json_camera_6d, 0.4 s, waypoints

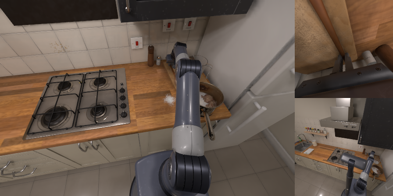R 185 -271 1018, -8 18 98, -99 12 -11, 10. Base. Head -10 52. Camera 675, 0 -62 -79
{"arm": {"position": [0.185, -0.271, 1.018], "rotation": [0.135, 0.976, -0.169, -0.987, 0.118, -0.106], "gripper": 0.010}, "base": [0.000, 0.000, 0.000], "head": [-0.173, 0.906]}

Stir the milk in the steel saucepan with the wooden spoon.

{"arm": {"position": [0.192, -0.299, 0.944], "rotation": [0.121, 0.992, -0.048, -0.989, 0.116, -0.096], "gripper": 0.000}, "base": [0.000, 0.000, 0.000], "head": [-0.173, 0.906]}
